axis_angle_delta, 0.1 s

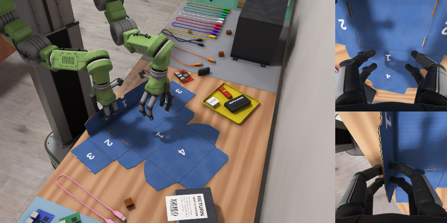R 440 -95 49, -3 0 -100, 100 3 -3, 0, tips 18 -11 144, 18 2 140, -18 3 141, -18 -10 144. L 586 34 88, 10 -18 -98, -4 98 -18, 79, tips 18 52 147, 18 -43 146, -18 -43 146, -18 43 147. Base. Camera 1150 -503 891, -47 51 -72, 71 70 3

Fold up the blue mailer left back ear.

right position: 0.3 0.0 -0.2; rotation: 0.12 0.99 0.00 8.1; thumb: 0.0 2.1 -1.2; index: 0.0 -2.4 -1.8; middle: 0.0 -2.5 -1.7; ring: 0.0 3.0 -1.9
left position: 1.1 4.9 2.8; rotation: -1.00 0.01 0.00 11.5; gripper: 6.5; thumb: 0.0 -0.9 0.0; index: 0.0 0.5 0.0; middle: 0.0 0.5 0.0; ring: 0.0 -1.0 0.0
base: 0.0 0.0 0.0
